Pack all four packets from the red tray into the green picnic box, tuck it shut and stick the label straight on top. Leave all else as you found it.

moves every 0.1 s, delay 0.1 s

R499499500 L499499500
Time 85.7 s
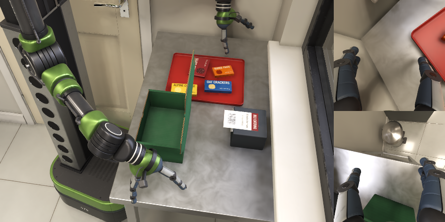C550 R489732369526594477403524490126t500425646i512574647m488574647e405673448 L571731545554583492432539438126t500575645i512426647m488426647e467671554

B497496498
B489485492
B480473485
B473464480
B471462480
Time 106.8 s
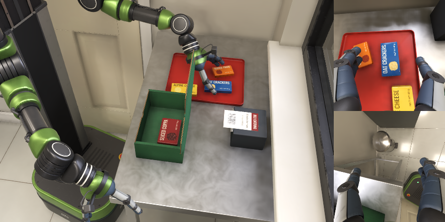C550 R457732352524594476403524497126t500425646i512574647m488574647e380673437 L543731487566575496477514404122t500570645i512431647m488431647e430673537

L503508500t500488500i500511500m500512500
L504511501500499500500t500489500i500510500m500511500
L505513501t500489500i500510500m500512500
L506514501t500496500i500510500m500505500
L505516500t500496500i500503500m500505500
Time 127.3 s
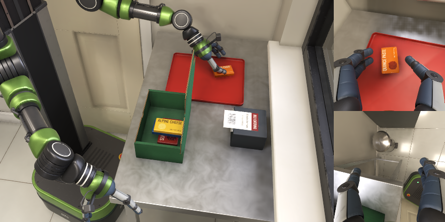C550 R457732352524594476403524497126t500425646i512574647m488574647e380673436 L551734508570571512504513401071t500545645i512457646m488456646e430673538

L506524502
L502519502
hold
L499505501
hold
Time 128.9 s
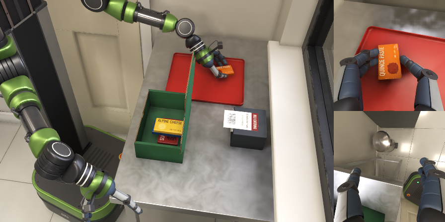C550 R457732352524594476403524497126t500425646i512574647m488574647e380673437 L553742509570571512504513401042t500529645i512473646m488468646e433673537

L499495501i500505499m500512498
L498491500t500492498i500504499m500514497
R500495502499498500500 L493484498
R500491504497496501500 L487479494t500492499i500502500
R500483508494493501500 L476475488500501500500
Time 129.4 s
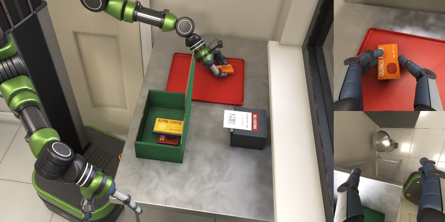C550 R458731352524594475403524496126t500425646i512574647m488574647e380673437 L552739508570571512504513401036t500527644i512479645m488469647e431673537

R500475511491490502500 L465473482500502500500
R501467515488486502500 L454474476500503500500t500491498i500501500m500514497
R502460517486483503500 L447475472500503500500
R502457519485481503500 L443477469500504500500
R502456519485481504500 L441478469
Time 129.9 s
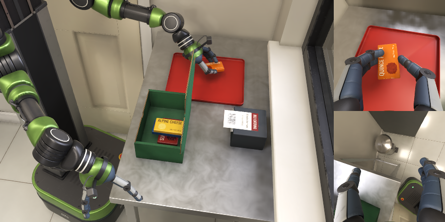C550 R458722356526591468404520480126t500425646i512574647m488574647e377673441 L539730501570571510501513401035t500527645i512481645m488468647e420673541

R502456519485481504500 L441478468499504499500
R502456519485481504500 L441478468499504499500
R502455519484481503500 L442479467499504500500
R501455519484481503500 L445481465500504500500
R501455519484480503500 L452483460500505500500
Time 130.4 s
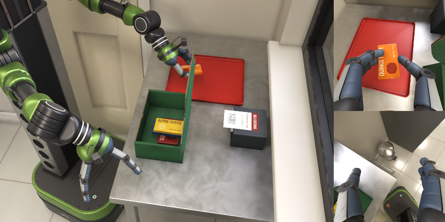C550 R459703363532584455414506450126t500425646i512574647m488574647e373673446 L514721487571571506496513401035t500527645i512481645m488468647e408669556

R502456519485480504500 L460487454500507500500
R505459519485481504500 L471492446499508500500
R508462519485481504500 L479496439499510500500
R515468519485481504500 L485499434499510500500
R521474519485481503500 L488501432500511501500
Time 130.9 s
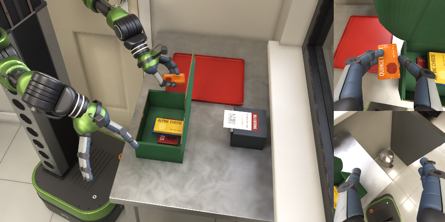C550 R461687370540576448428491431126t500425646i512574647m488574647e372673446 L501717469571570500488513402035t500527645i512481645m488468647e415670558

R529481519484481503500 L490503433500511501500
R535486520484480503500 L492506437500510501500
R539490521484480503500 L494512444500508500500
R541492521485480504500 L496518452499506500500
R541492521485481504500 L498524464499504500500
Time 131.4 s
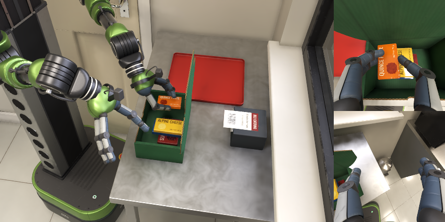C550 R474679378552566445451470418126t500425646i512574647m488574647e376673441 L498720441570571491474514404035t500527645i512481645m488468647e428673540

R541492521485481503500 L499526475
R538492519486482503500 L499525486
R534494518487484503500 L499521493
R526495514490487502500 L499515497
R518496511493491501500 L499510500t500495499i500498501m500512498
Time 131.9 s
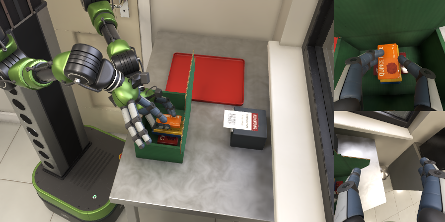C550 R490677385562558447474451417126t500425646i512574647m488574647e383673437 L498730432570570488471513405035t500527645i512481645m488468647e430673534

R510497506 L499505501t500498500i500496501m500510499
R504498503498497500500
Lt500496499
R500499501 Lm500508498
R500499501500500500500
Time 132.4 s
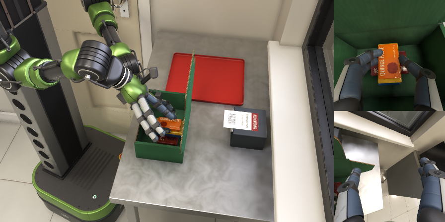C550 R494676387565556448479447418126t500425646i512574647m488574647e385673436 L497732432570571488471513405039t500529646i512477646m488469647e431673534

hold
hold
Rt500504500i500496500m500496500 L500498501t500496499m500506499
Rt500512500i500488500m500488500 L500497501t500499500m500502500
L499493501t500501500i500499500m500499500
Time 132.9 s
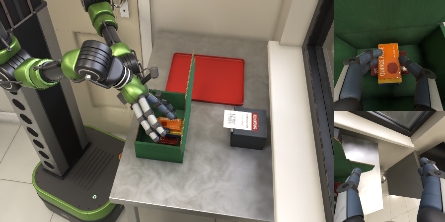C550 R494676387565556448479447418126t500428646i512571647m488571647e385673436 L498731432570571488471513405039t500529645i512477646m488469647e431673534

Rt500511499i500490499m500490499 L499489501501501500500t500502500i500498500m500498500
Rt500511499i500489499m500489499 L498483504502503499500t500503500i500496500m500497500
Rt500511500i500489500m500489500 L498479507504506498500t500504500i500495500m500496500
Rt500512500i500488500m500488500 L497475512507510497500t500509500i500487501m500492500
Rt500513500i500487500m500487500 L497472516509514496500i500488501m500495500
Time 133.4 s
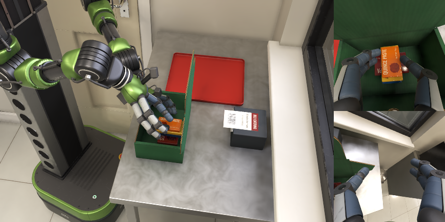C550 R494676387565556448479447418085t500448645i512551647m488551647e385673436 L497725434570570487466517407051t500535646i512471646m488463647e430673536

Rt500512500i500488500m500488500 L496471520511517495500
Rt500512500i500488500m500488500 L496472523513519495500
R497499499499498500500t500512500i500488500m500488500 L495473524514520495500i500498500
R495498498497496501500t500512500i500488500m500488500 L494475524514520494500
R493497500494493501500t500512500i500488500m500488500 L491479523514520494500
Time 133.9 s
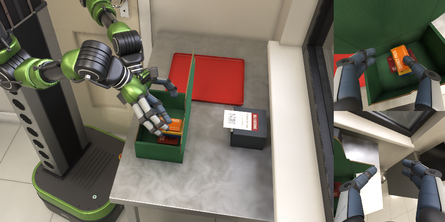C550 R494676386566555449481446418048t500467646i512532647m488532647e385673436 L496714442571568481447534423061t500540646i512462647m488461647e426673543

R493495504491490502500t500502500i500498500m500498500 L488484521514520494500
R494495513488486503500t500506499i500496499m500496499 L483492519514520494500
R497495522486483503500t500501500i500499500m500499500 L478500517514520494500
R500496531485481504500t500505499i500496499m500496499 L473506515514520494500
R503496536484481504500t500502500i500498500m500498500 L471510514515520494500
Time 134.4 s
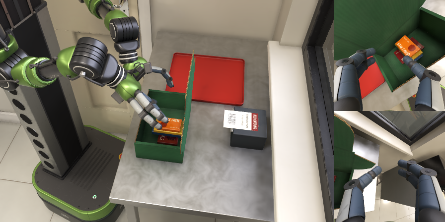C550 R492674390572551452495435424035t500474645i512526646m488526646e383673437 L490711449571566475433550445062t500540646i512462647m488461647e423673548

R505496539484481504500t500502500 L470512513515521495500
R505496541484480503500t500506499i500496500m500496500 L470512512515521495500
R505497541484480503500t500501500i500500501m500500501 L472513511514521495500
R505497541484480503500t500504499i500497500m500497500 L475514510514520494500
R506496541484480504500t500497501i500500501m500500501 L481515508514520494500
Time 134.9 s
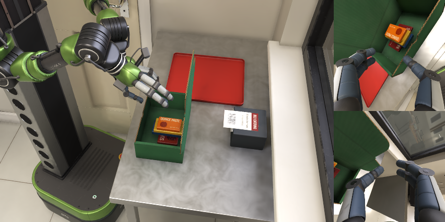C550 R495673407582545463519419444027t500479645i512523646m488523646e379673439 L478717454567567468426565480062t500540646i512462647m488461647e422671555

R506496540484480504500 L487516506514520494500
R508496538484480504500 L494518504514520495500
R511497534485481504500 L499519502514521495500
R516497529485481503500 L502519501514521495500
R520497523485481503500 L504519500514520494500
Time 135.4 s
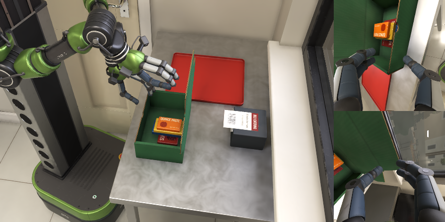C550 R498672421587543475534412467030t500476645i512523647m488523647e380673440 L475723455563568463430571510062t500540646i512462647m488461647e423671555

R522498517485482503500 L504518500513518495500
R523497512487484503500 L503516500512516495500
R519499508490487503500 L502512500509513497500
R513498505493491502500 L501508500507509497500
R507499503
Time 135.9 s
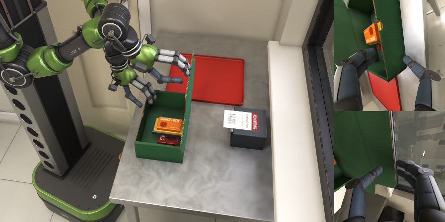C550 R508671427589543488543410492030t500476645i512523647m488523647e390673439 L477730455558570460441571538062t500540646i512462647m488461647e424672551

L500502501502503499500
R500499501499499500500
hold
L499499500
hold
hold
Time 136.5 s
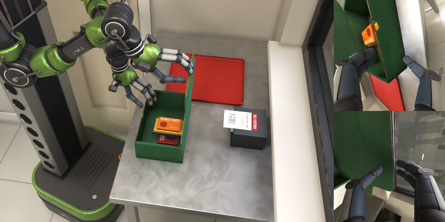C550 R508671427589543489543410495030t500476645i512523647m488523647e391672439 L477730455558571459442571541062t500540646i512462647m488461647e424672550

hold
hold
R498499501
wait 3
R503503500500500502500 L499501501t500496500i500504500m500504500
R507508499501500504500 L499503500t500493500i500506500m500507500
R512514498501500507500 L499506501t500496500i500503500m500503500
R515518497501500507500 L499507500t500497500i500503500m500503500
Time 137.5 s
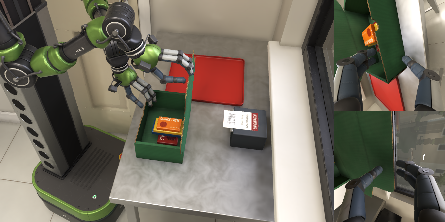C550 R510672427588545489545411495030t500476645i512523647m488523647e393672439 L477731455558571459442571541053t500535646i512465647m488465647e424672550

R511517498500500501500 L498507501t500495500i500505500m500506500
R506513499499500493500 L498506500
R499510500497500484500 Lt500499500i500501500m500502500
R496507501496500479500i500499499m500500499 Lt500495499i500504499m500504499
R495507501496500476500m500499499 Lt500498500i500503500m500502500
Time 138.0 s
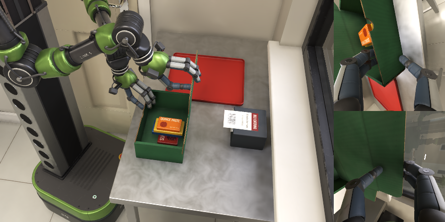C550 R514678426589543489543410495031t500476645i512525648m488524647e392672439 L477733455558571459442571541044t500531646i512469647m488470647e424672550

R496508501496500475500i500496498 Lt500496499i500503499m500504499
R497509501496500474500m500497499 Lt500501500i500501500m500501500
R498509501496500474500i500494499m500496499 Lt500501500
R498510501495500474500t500502500i500495499 Lm500499500
R498511501495499474500t500506498i500493498m500493498
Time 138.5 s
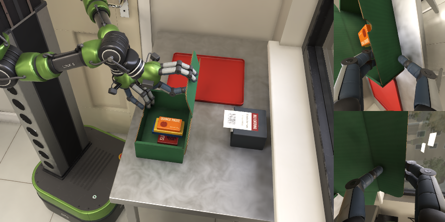C550 R513680427599509487509400501033t500476645i512527647m488526647e374673440 L477733455558571459442571541040t500529645i512472646m488473647e424672550

R498512501495499474500t500511497i500490498m500490498
R497513500495499474500t500510497
R496512501496500477500i500491498
R492514502497500482500t500504499i500494499m500495499
R484516504499500494500t500501500i500496499m500497499
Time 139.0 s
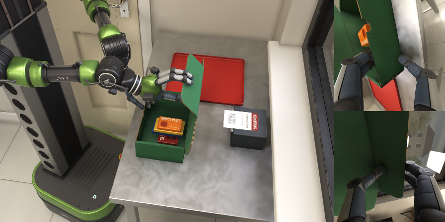C550 R512683427596476488476403507022t500483643i512523646m488521646e368673441 L477733455558571459442571540040t500529645i512472646m488472647e424672550

R476519504501499506500t500497501i500498500m500499500
R471521505503500516500t500491503i500500501m500502501
R470523505504500521500t500492502m500502501
R472524505504500524500
R475525505504500525500
